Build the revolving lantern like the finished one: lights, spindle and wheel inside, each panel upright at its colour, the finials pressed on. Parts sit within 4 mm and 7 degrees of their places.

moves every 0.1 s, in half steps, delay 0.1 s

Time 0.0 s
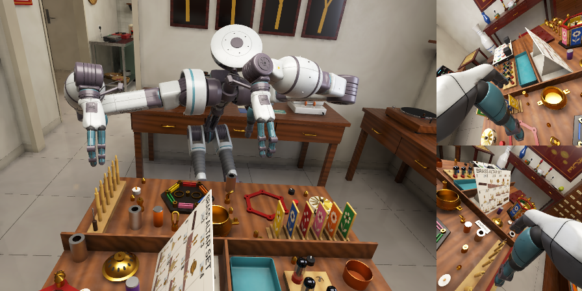C526 R410613456500600500529500404119t521486652i530630654m506630655e356618566 L542596460500600500470500595119t522514652i530370654m506370654e637564535

hold
L484506505500502500500t500497501i500503501m500504500
L463514511500508500500t500493501i500507501m500507500
L433524519500516500500t500490501i500510501m500510500
L409532524500522500500t500489500i500510500m500511500e458512471
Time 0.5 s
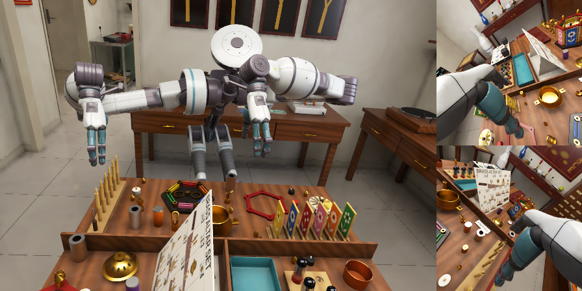C526 R411613456500600500529500404119t521486652i530630654m506630655e356618566 L535599462500600500475500597109t522506653i530378655m506377654e634565533

L394538529500528500500t500490500i500510500m500511500e450512467
L388540532500534500500t500490500i500510500m500511500e448514467
L386540532500538500500t500490500i500510500m500511500e442518466
L384542532500542500500t500489500i500511500m500511500e444528466
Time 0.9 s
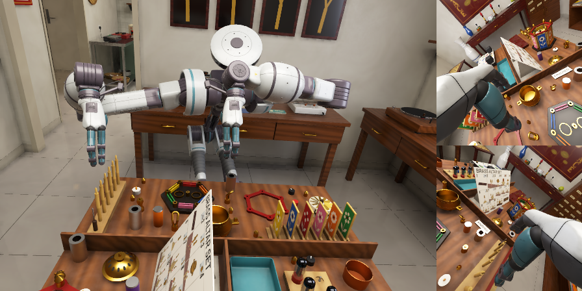C526 R410613456500600500529500404119t521486652i530630654m506630655e356618566 L512607468501600500498500600083t522494653i530391655m506391654e623568525

L384542532500544502500t500488500i500511500m500511500e440532466
L384544532500546502500t500489500i500511500m500511500e444534470
L384540532500546502500t500490500i500511500m500511500e436532470
L384542534500548502500t500491500i500505500m500505500e436536472
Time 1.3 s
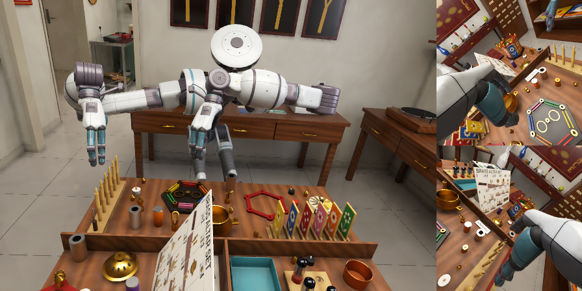C526 R411613456500600500529500404119t521486652i530630654m506630655e356618566 L488615474501600500529500596055t522480653i530405655m506405654e610574519

L384542532500548502500t500493500i500505500m500505500e430540473
L384542532500548502500t500498500i500504500m500504500e426540475
L384544532500546502500t500502500i500501500m499500500e427520481
L384540532500544502500t500497500i500504500m500501500e425466493
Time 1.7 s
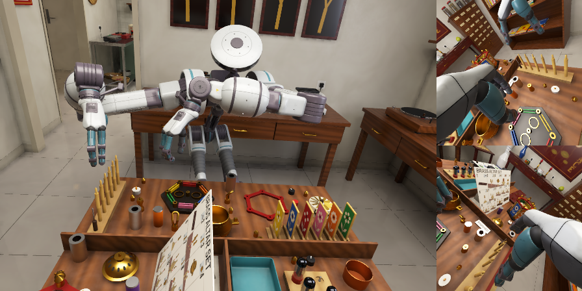C526 R411613456500600500529500404119t521486652i530630654m506630655e356618565 L464624480501600500559499581045t522475653i530410655m506410654e595580513

Re500496500 L386540532500540502500t500499500i500501500m500501500e420456497
L388542532500536502500t500498500i500502500m500501500e417490493
L396550529500532502500i500499500m500501500e419530489
L405552522500528502500e423540491
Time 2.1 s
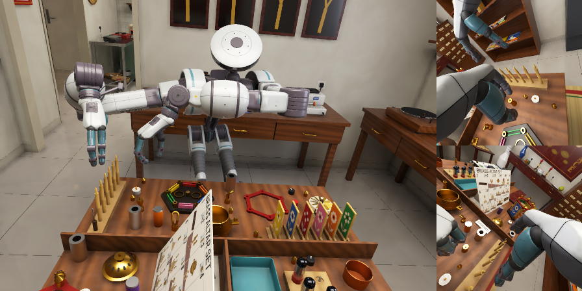C526 R410613457500600500529500404119t521486652i530630654m506630655e356617566 L441633486502600500578499562043t522474653i530412655m506410654e577576512

L429558517500520502500
L459556511500514502500e470554494
L484540505e492552495
L498520500
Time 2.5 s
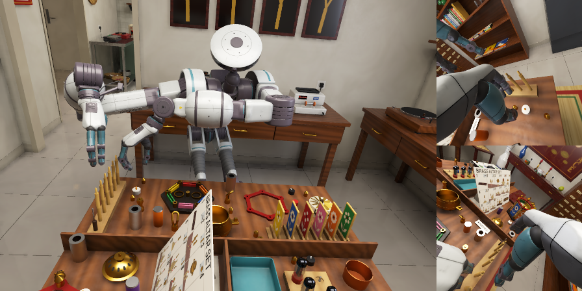C526 R410613456500600500529500404119t521486652i530630654m506630655e356617566 L431643488501600500585499553043t522474653i530411655m506411654e568586510

hold
hold
hold
hold
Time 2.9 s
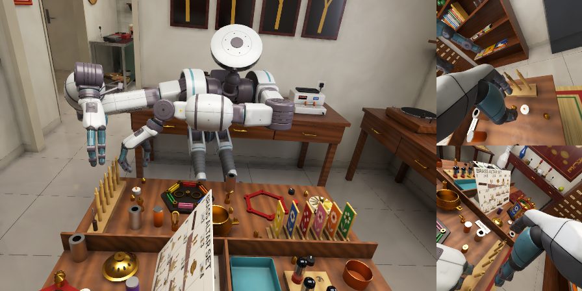C526 R410613456500600500529500404119t521486652i530630654m506630655e356618566 L431644488501600500585500553043t522474653i530411655m506411654e569587510

hold
L500518498
L498536498
L498540498
L500526500500502502500
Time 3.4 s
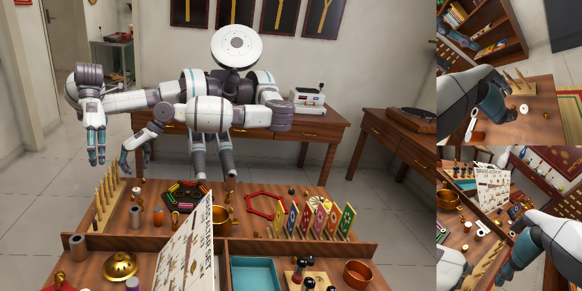C526 R410613456500600500529500404119t521486652i530630654m506630655e356618566 L431649488501600500584499554043t522474653i530411655m506411654e568591510

L500508500
hold
L500514500
L500540500
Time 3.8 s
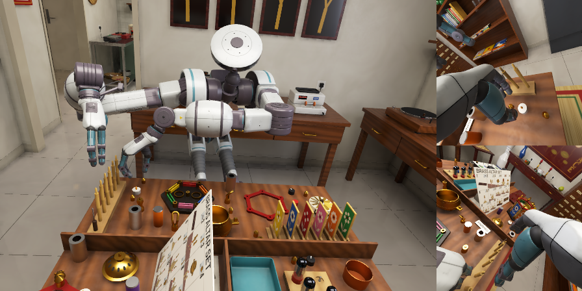C526 R411613456500600500529500404119t521486652i530630654m506630655e356618566 L431651488500600500585500553043t522474653i530411655m506411654e569593510

L500556498e498548498
L500554498e500564500
L498536500e498550500
hold
